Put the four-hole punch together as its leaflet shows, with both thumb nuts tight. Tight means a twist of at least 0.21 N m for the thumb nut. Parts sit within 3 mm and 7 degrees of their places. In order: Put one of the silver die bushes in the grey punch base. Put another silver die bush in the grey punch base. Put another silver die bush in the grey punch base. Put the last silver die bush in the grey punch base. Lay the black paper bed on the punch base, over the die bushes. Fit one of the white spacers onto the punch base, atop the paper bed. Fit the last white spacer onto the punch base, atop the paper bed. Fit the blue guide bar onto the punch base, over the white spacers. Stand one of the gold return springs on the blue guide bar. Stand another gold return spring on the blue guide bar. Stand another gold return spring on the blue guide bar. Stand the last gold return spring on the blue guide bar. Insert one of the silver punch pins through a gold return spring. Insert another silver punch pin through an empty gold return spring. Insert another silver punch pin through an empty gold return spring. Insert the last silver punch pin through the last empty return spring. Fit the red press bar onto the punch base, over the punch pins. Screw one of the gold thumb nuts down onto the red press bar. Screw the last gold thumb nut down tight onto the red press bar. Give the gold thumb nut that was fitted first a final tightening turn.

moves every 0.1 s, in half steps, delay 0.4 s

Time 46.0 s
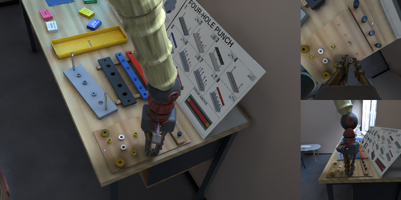C550 R522712380500600500600500495013e484547356

R497450499500496500500
R490420506500490500500
R479406516500486500500
R466404533500484500500
R452418547499484503500
R438438563499484503500
R429456571501482502500
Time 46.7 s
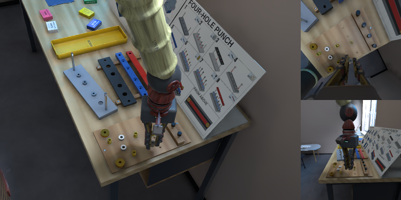C550 R520698382501600500600499501013e479535355

R424474574501482502500
R422486575501482502500
R420494576501484502500
R420496576501484502500
R420500576501482502500
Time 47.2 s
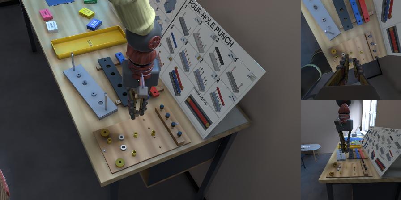C550 R504683399501600500599499516013e465522363

R425508573501482502500
R440526559501486502500
R456546539503488501500
R477570519
R493584504
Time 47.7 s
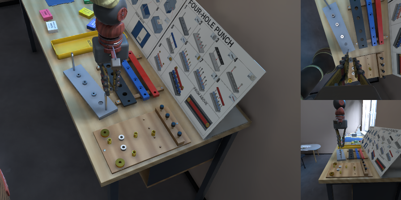C550 R483684419500600499595500532013e452523376

R500574496
R500552496502500499500
R500524496
hold
R501496497
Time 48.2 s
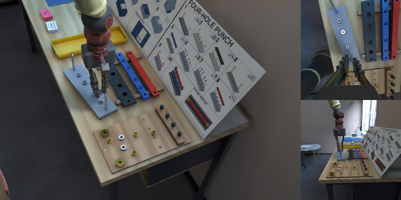C550 R477702425499600500593501537013e452538385

hold
hold
hold
R499498498
R499498498
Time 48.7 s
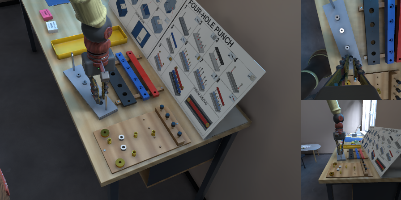C550 R477705425500600500593500537013e452541386

hold
R501496497
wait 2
R499498498
R499502498
R498506497
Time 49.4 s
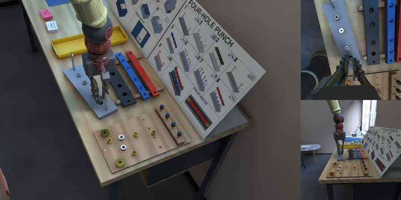C550 R478705425500600500593500537013e453541386

R500506496
R500506496
R501506497
R499506498
R499506498
R499504498
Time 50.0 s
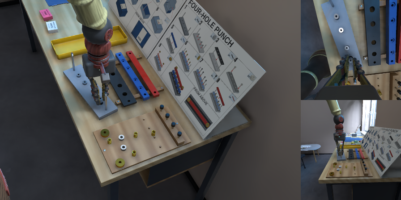C550 R478707425500600500593500537013e453543386

R499502498
R499500498
R498496497
hold
R501496497
